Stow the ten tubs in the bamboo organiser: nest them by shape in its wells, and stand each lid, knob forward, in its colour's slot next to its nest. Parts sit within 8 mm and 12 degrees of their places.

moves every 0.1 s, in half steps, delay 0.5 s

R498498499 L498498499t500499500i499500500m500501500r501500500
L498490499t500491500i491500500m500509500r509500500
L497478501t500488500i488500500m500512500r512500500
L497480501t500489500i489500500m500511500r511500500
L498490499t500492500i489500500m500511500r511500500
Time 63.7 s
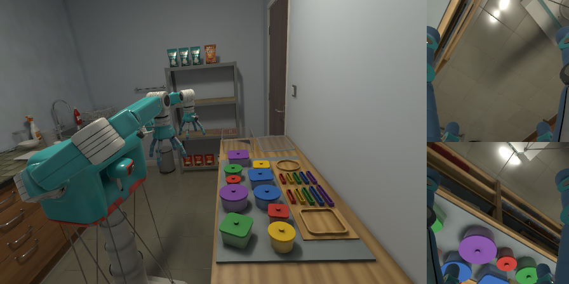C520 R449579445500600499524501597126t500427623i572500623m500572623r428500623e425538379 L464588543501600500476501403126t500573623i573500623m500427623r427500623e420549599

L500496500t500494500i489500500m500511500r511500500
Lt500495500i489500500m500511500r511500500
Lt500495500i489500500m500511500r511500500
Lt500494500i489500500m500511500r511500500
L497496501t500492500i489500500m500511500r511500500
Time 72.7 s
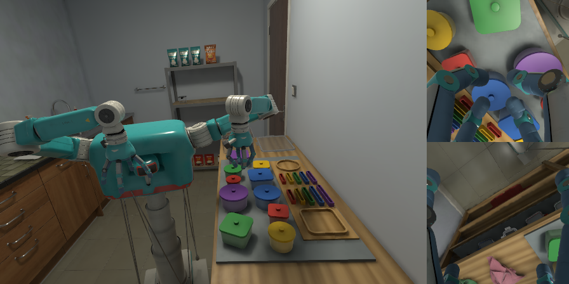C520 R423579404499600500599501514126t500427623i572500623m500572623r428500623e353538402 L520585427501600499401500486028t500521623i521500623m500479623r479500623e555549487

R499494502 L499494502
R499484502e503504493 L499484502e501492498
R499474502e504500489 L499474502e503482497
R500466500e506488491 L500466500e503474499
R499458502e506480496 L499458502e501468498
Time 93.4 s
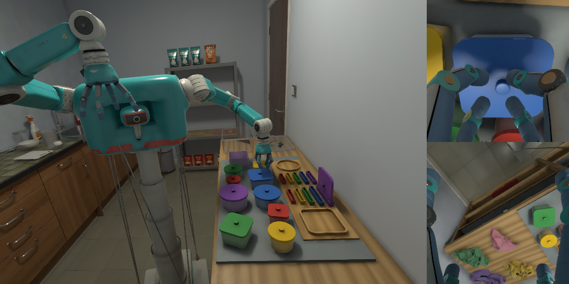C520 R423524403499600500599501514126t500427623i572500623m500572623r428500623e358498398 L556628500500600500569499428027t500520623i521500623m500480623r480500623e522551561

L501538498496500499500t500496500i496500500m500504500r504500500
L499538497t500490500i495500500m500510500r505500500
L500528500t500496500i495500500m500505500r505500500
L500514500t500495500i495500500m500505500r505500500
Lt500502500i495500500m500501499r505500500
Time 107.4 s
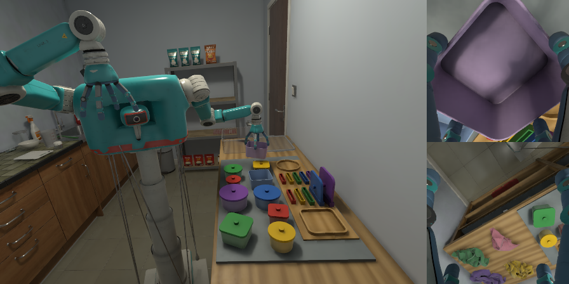C520 R423524404499600500599501514126t500427623i572500623m500572623r428500623e358498398 L562617552500600500535500594108t500562626i559500626m500440626r441500626e490571561

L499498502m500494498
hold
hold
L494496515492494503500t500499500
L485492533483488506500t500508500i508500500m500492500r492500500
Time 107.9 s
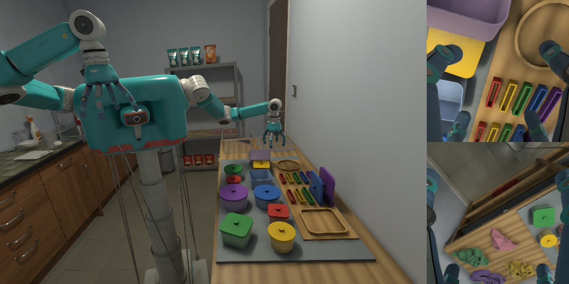C520 R424524403499600500599501514126t500427623i572500623m500572623r428500623e358498398 L581611533500600500555500584101t500559624i555500625m500445625r445500625e512570555

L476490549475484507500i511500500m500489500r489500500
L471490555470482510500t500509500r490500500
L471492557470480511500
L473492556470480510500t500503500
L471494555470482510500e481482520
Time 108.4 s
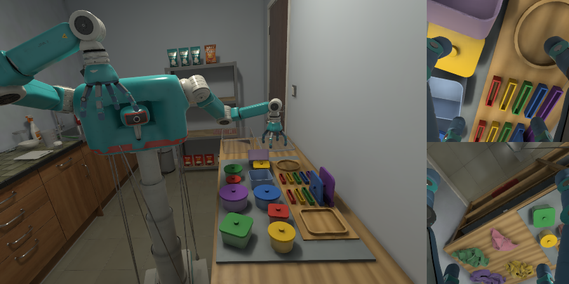C520 R424524403499600500599501514126t500427623i572500623m500572623r428500623e358498398 L580611535499600498553502585110t500562623i561500623m500439623r439500623e511570556

L471496557470480511500e487476523
L472504558471480512500
L472518558472480510500
L475548550473482508500
L478574543477486508500
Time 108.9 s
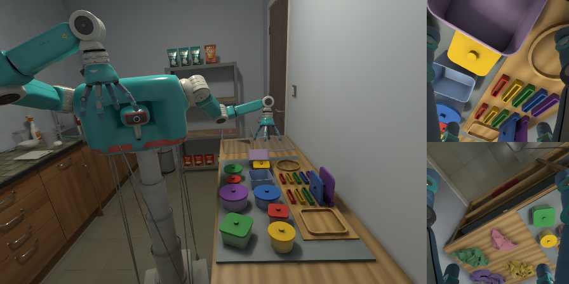C520 R424524403499600500599501514126t500427623i572500623m500572623r428500623e358498398 L572609550493594468535533588126t500573624i573500623m500428623r427500623e504567561

L487580527485492505500
L493570512495496502500
L497540503
hold
L499498502
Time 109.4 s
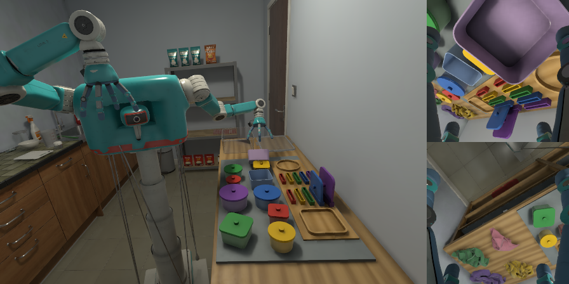C520 R423524404499600500599501514126t500427623i572500623m500572623r428500623e358498398 L565616564492581442516559580126t500573624i573500623m500428623r427500623e506564562

hold
hold
hold
L500498500
L499508493
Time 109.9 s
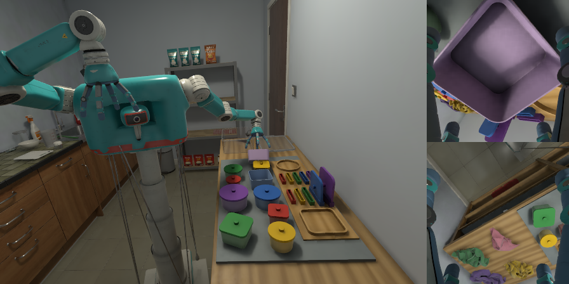C520 R423524403499600500599501514126t500427623i572500623m500572623r428500623e358498398 L564628566492578438513562577126t500573624i573500623m500428623r427500623e511565559

L498524478
L499532471
L498524478
L499514487t500491500i492500500m500508500r509500500
L498508495t500493501i497500501m500503501r504500501
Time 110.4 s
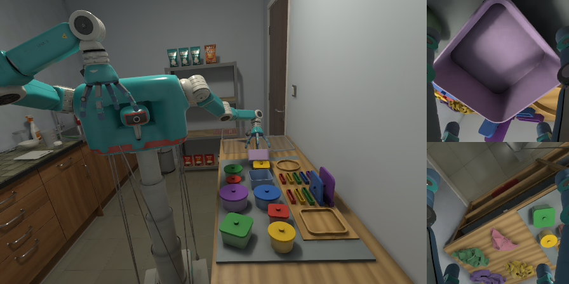C520 R423524404499600500599501514126t500427623i572500623m500572623r428500623e358498398 L564628567492579439513562578126t500573624i573500623m500428623r427500623e511565559

Lt500495502i491500503m500508503r509500503
Lt500492503i484500505m500516505r515500505
L500496500t500490503i480500505m500521505r519500505
L500490500
L502474490500502500500t500490503i482500504m500519504
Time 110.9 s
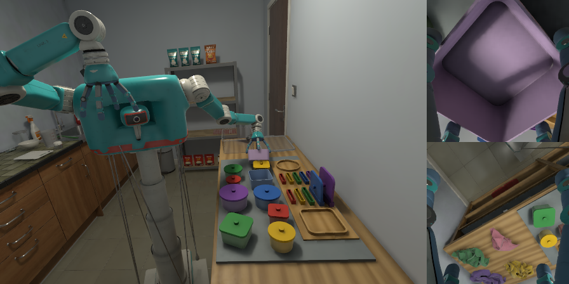C520 R423524404499600500599501514126t500427623i572500623m500572623r428500623e358498398 L563635561492578439513562577125t500570624i570500623m500431623r431500623e510569557

L505450472501508496500r517500504
L510436448505516493500
L517438427507522492500
L522444414508524490500
L522446408508526490500e502498501
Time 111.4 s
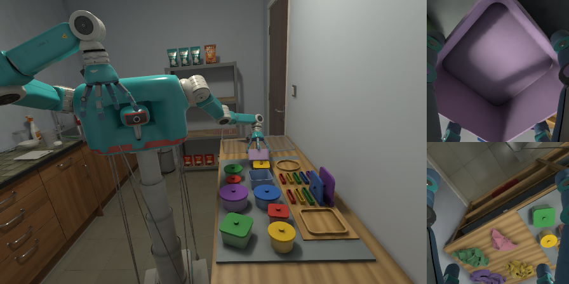C520 R424524404499600500599501514126t500427623i572500623m500572623r428500623e358498398 L563633560492579439513562577123t500568625i568500624m500431624r432500625e508570557

L522454403506528490500e514496497
L522466403506530490500e528500490
L526474398509530489500e537490493
L527480396509530489500e546488488
L524482398509530489500
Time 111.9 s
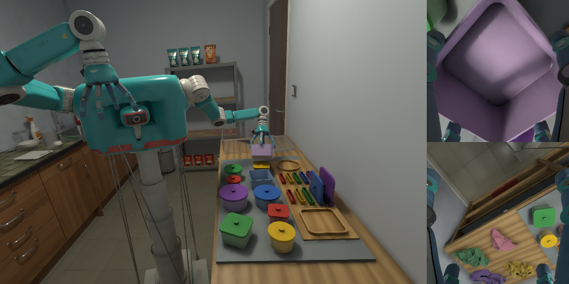C520 R424524404499600500599501514126t500427623i572500623m500572623r428500623e358498398 L567618543488583446531555577124t500568625i568500624m500431624r432500625e502572558

L524484398509530489500
L524484398509530489500e565482472
L526484398509530489500i483499504r516499503e568476469
L524486398509530489500
L524486398509530489500
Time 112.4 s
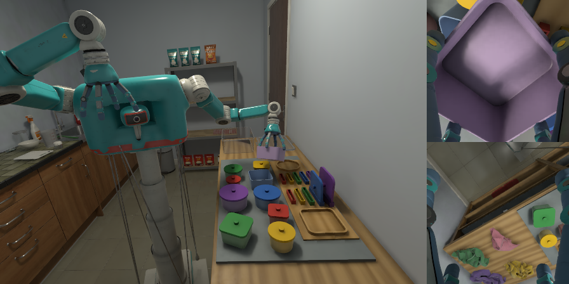C520 R424524404499600500599501514126t500427623i572500623m500572623r428500623e358498398 L573611515483589457557544569124t500568625i568500624m500431624r432500625e510570556

L525486396510530487500
L524486398509530489500
L525488396509530489500
L524488398509530489500i483499504r516499504
L524488398509530489500i483499504m501519504r516499504
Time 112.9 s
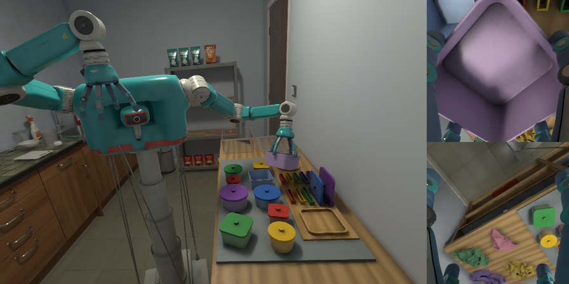C520 R423524404499600500599501514126t500427623i572500623m500572623r428500623e358498398 L580607484483595473581529551124t500568625i568500625m500431624r432500625e532566542

L525490396509530489500i483499504m501519504r516499504
L523494395509530489500i483499504m501519504r516499504
L524500398508532486500i483499504m501519504r516499503
L521520409507528488500i483499504m501519504r516499503
L517552427506522491500i483498504m501519504r516498503
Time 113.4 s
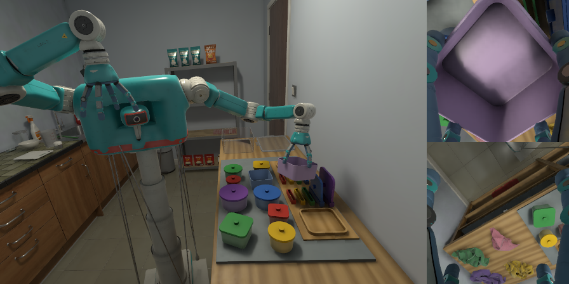C520 R424524403499600500599501514126t500427623i572500623m500572623r428500623e358498398 L586604458487598485594517530123t500568625i568500625m500431624r432500625e546562525

L510578444505516493500i483498504m501519504r516498504
L507592455502514494500i483498504m501519504r516498504
L508588464501510496500i483498504m501519504r516498504
L506574474501508496500i483498503m501519504r516498503
L502550484i483498503m501519504r516498503
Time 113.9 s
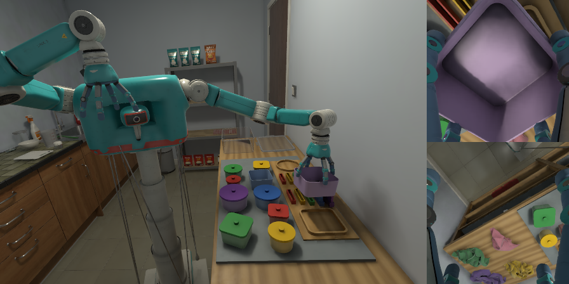C520 R423524403499600500599501514126t500427623i572500623m500572623r428500623e358498398 L593609430496600497600504502123t500568625i568500625m500431624r432500625e554557491

L500520496501502498500i483498503m501519504r516498503
Li483498504m501519504r516498503
Li483498504m501519504r516498503
L499498502i483498504m501519504r516498504
Li483498504m501519504r516498504
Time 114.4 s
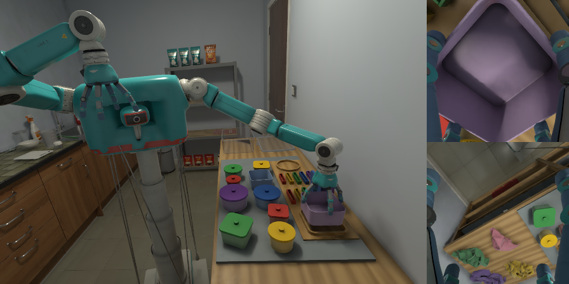C520 R423524403499600500599501514126t500427623i572500623m500572623r428500623e358498398 L595630421499600500600501493123t500568625i568500625m500431624r432500625e549562476

Li483498504m501520504r516498504
L502498501498500499500i483498504m501519504r516498503
L506502500497498497500i483498504m501519504r516498503
L506510500497498497500i483498504m501519504r516498503
L502516501i483498504m501519504r516498504
